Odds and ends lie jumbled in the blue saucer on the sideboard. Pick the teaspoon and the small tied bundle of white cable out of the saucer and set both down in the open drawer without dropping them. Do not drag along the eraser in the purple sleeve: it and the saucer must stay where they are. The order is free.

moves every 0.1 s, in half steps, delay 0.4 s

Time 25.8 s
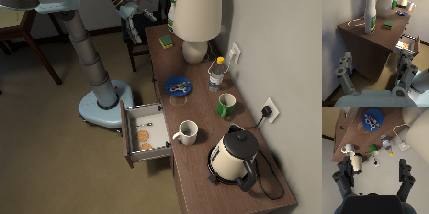C555 R477628438556581487553477581104e405555381 L456699625559531426423495436104e364643628

hold
R509498495504504499500
R521494488509510495493
R541494474515520490500e473604480
R559496463523530487500e472632487
R568502455528536485493e486596497
R575510444535544485500e494524500
R578516430540552482492e496532501
R575532427546556485500
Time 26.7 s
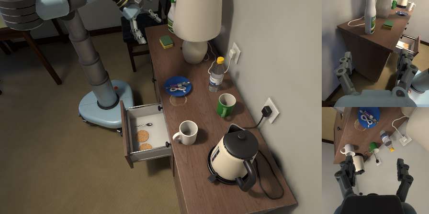C555 R485627432560579488562464570097e400574378 L456699625559531426423495436104e364644628

R569552433549558488491 L499498498
R561572447548558492500
R552586463548556497490
R542596482545552500500
R534602500544550503490
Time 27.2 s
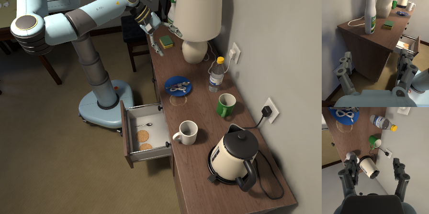C555 R504635415564576489577438516078e399596381 L456699625559531426423495436104e364643628

R528604517541546506500
R523602532538544509490
R518598547534542511500
R512594555533540513490
R507590564529540515500
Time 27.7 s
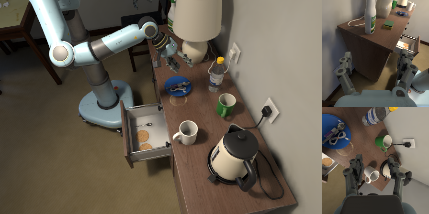C555 R515658410559581494572444459060e404622396 L456699625559531426423495436104e364643628

R505586571525540516491
R501580575522542517500
R496572574519544516500
R493556560514540514500
R495538543508530510500
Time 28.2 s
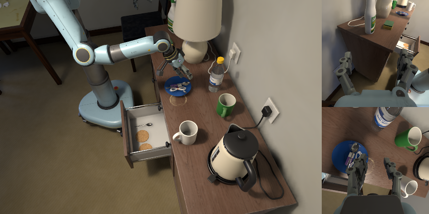C555 R519684425547588500554471421042e412639419 L456699625559531426423495436104e364643628

R495520521502516506500
R498506505501506502500
hold
hold
R503520497
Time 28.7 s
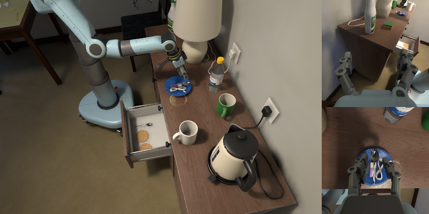C555 R518700441535594497526488404037e418645439 L456699625559531426423495436104e364643628

R507542495
R511550496501500502500
R512544498
R512532498
R508524499
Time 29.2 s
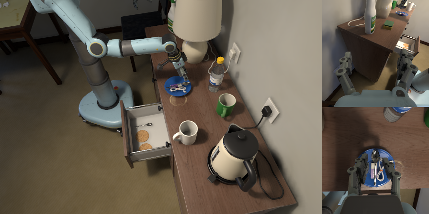C555 R519705440535594498525488404037e420644440 L456699625559531426423495436104e364643628

R504514499
R502508499
hold
hold
R500498500500500500485
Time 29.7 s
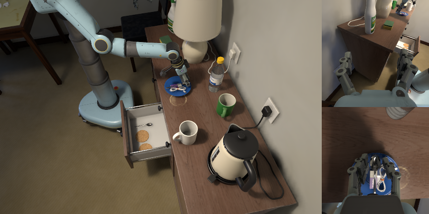C555 R522714439534594498526489404037e424642443 L456699625559531426423495436104e364643628

hold
hold
hold
hold
hold
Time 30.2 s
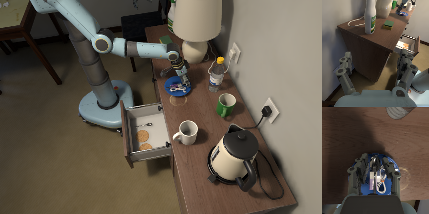C555 R522714439534594498525489404028e425642443 L456699625559531426423495436104e364643628

R500500500500500500490
hold
hold
hold
hold
R498482501
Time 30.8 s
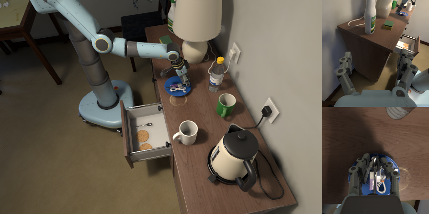C555 R522714439534594498525489404028e425642443 L456699625559531426423495436104e364643628

R497462499
R488442490500502500500
R473434480502508499500
R448454460504520500500
R425480443507532502500
R412496433507538502500
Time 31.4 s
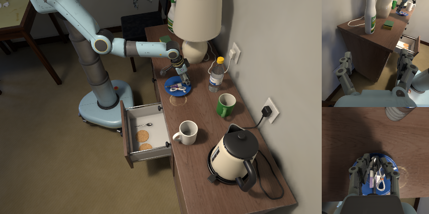C555 R522708439534594498525488404027e422643441 L456699625559531426423495436104e364643628

R410500432507538502500
R410502432507538502500
R410502432506540500500
R410506432506540500500
R411514433504540500500
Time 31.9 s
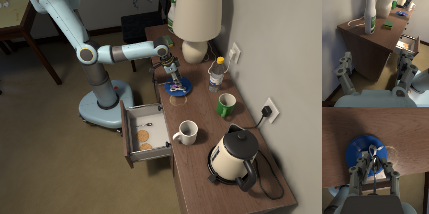C555 R504700426533594493501493400027e403645422 L456699625559531426423495436104e364643628

R420534441504540500500
R433558448506540498500
R455582466505538496500
R476598481505538496500
R491606493503540497500
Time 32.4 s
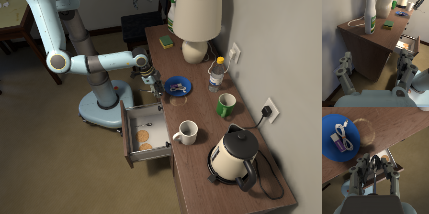C555 R480702409531594487465498406027e384634402 L456699625559531426423495436104e364643628

R499608498502538495500
R501608502502538495500
R501602502504536494500
R501580504502528495500
R501556504500520496500
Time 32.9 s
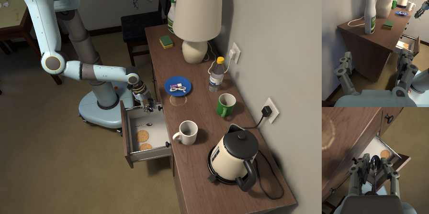C555 R472727401528594481434504425027e383644414 L456699625559531426423495436104e364643628

R501528504
R501508504500504500500
hold
hold
R500500500 L500500500
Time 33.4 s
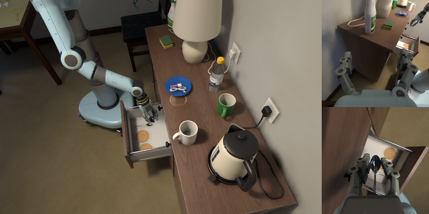C555 R472749401526593476417509445027e393650427 L456699625559531426423495436104e364643628

R500504500 L500504500
R498512501e497514497 L500512500e498514501
R498522501e494526496 L500522500e496526501
R497530499e494534496 L498530501e496534501
R502536499e499538498 L498536501e498538501
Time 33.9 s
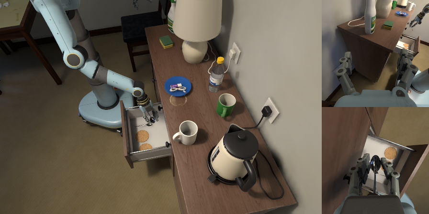C555 R472750402526593475416509446027e394650428 L456699625559531426423495436104e364643628

R500546500e503542501 L500546500e502544499
R500552500e506544504 L500552500e507544497
R500548500e503542503 L500550500e506544498
R500546500e501542502 L500546500e502542499
R500542500e499542498 L500542500e500542500
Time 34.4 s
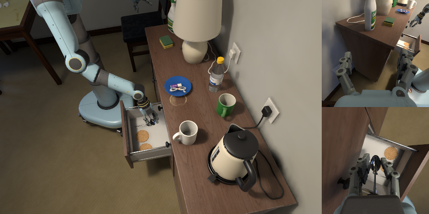C555 R472758402526593475416509446027e393659427 L455707625559531426423495436104e364653628

R500542500e497542499 L500542500e498542501
R499542498e497542499 L500542500e498542501
R499542498e499542498 L500542500e498542501
R500540500e497542497 L500540500e498542501
R500540500e497542499 L498542501e498542501
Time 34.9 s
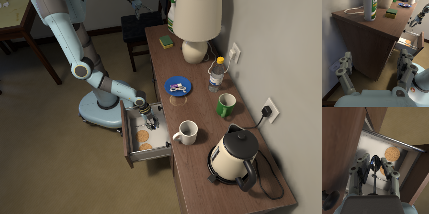C555 R472771402526593475416509446027e394671428 L455720625559531426423495436104e365665627

R498540501e497542497 L498540501e496542501
R498542501e497542499 L500542500e498542501
R498540501e497542499 L500540500e498542501
R500540500e499542498 L499540498e498542501
R499538498e499540496 L500538500e496542501
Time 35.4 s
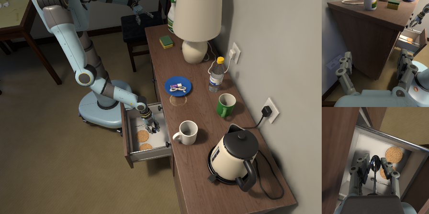C555 R472783402526593475416509446027e394683428 L455732625559531426423495436104e364676628

R500540500e499542498 L500540500e498542501
R500542500e499542498 L500542500e499542503
R500544500e500542500 L499544498e498544501
R500540500e499542498 L500540500e497542503
R500538500e497542497 L498540501e497542503
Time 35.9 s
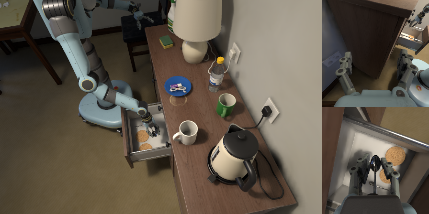C555 R472794401526593475416509446027e394694427 L455743625559531426423495436104e364688628

R498540501e499542498 L498542501e499542503
R500542500e499542498 L500540500e499542503
R500540500e499542498 L502538499e497542503
R500536500e496540495 L500536500e495542504
R500530500e493540492 L500530500e491538505
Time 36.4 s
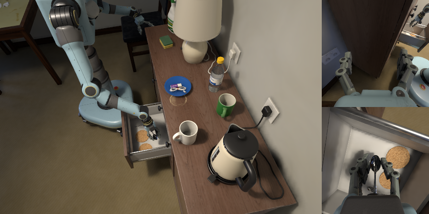C555 R472805402526594475416509446027e394705427 L455755625559531426423495436104e364699629

R503522501e493532492 L500522500e489532506
R502512499e496518495 L500512500e495518504
hold
R500500500
hold
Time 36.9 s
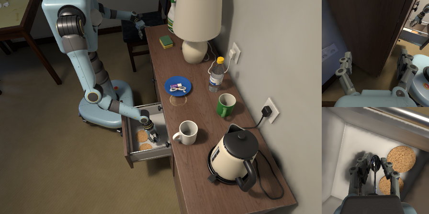C555 R472815402526593475416509446027e392716425 L456764625559531426423495436104e362710630

hold
hold
R516518503
R530538506
R531548508
R519550506
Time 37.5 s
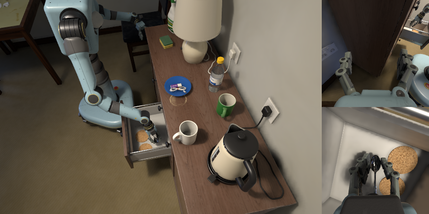C555 R472816402526593475416509446027e392717425 L456765625559531426423495436104e362710630

R510540503
R503528503
R500514500
R498504501500498500500
hold
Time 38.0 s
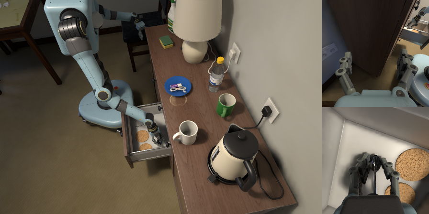C555 R478827403526594476416509446027e410717435 L456765625559531426423495436104e362710630

R498500501500500500500
hold
R500500500
hold
R500500500500500500516
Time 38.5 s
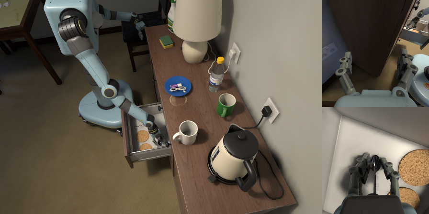C555 R478829403526593476417509445027e413716436 L456765625559531426423495436104e362710630

hold
hold
hold
R500498500
R500482500
R497464497
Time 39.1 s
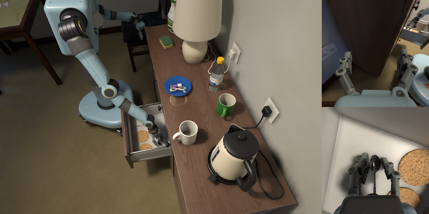C555 R478829403526593475417509446043e414716436 L456765625559531426423495436104e362710630

R483452496
R472448494
R471456496
R477470496
R488486496
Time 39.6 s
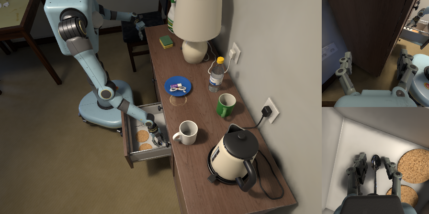C555 R477824403526593475417509446044e403718431 L456765625559531426423495436104e362710630

hold
hold
hold
R498498501
R500494500 L500492500
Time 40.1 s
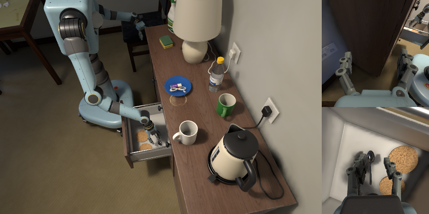C555 R472816402526593475417509446044e392717425 L456765625559531426423495436104e362710630

R502484499e501484502 L500482500e502484499
R503472501e503470503 L501472502e505472496
R503462501e501462504 L503462501e505462496
R500456500e497460499 L500456500e497460499
R500450500e494458496 L499448498e494458500
